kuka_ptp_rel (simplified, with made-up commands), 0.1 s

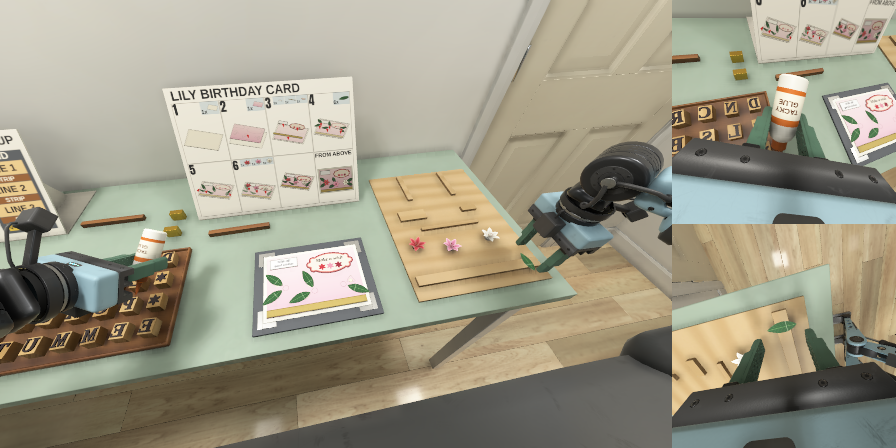R joints 97 84 -77 110 -95 83 -62, 417 -471 45, 0 1 -100, -100 3 0, 57. L joints 91 78 -73 136 46 -48 46, 487 261 109, 67 -32 -66, -43 -90 0, 33. Torso joints 385. Base. Head -10 49. Camera 199 -14 478, 64 -12 -76, -18 -98 0

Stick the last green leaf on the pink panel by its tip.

R: PTP_REL {A1 -0.04, A2 0.11, A3 0.01, A4 -0.06, A5 0.07, A6 -0.09, A7 -0.36}
L: GRIP(23.4)
